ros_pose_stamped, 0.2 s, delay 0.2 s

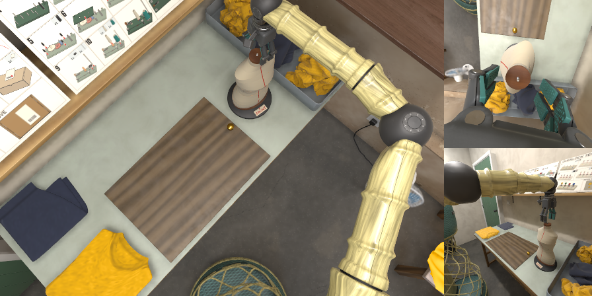R 887 -459 414, 0 0 -100, 98 18 0, 80. Base. Camera 375 -90 1452, 24 -11 -97, -43 -90 -1
pose: {position: {x: 0.8872, y: -0.4594, z: 0.4143}, orientation: {x: -0.640, y: -0.769, z: 0.001, w: 0.000}}
gripper: {position: 0.0795}
base: {forward: 0.0000, left: 0.0000, turn_left: 0.000}

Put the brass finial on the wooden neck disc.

pose: {position: {x: 0.8280, y: -0.4163, z: 0.4147}, orientation: {x: -0.744, y: -0.664, z: -0.058, w: 0.050}}
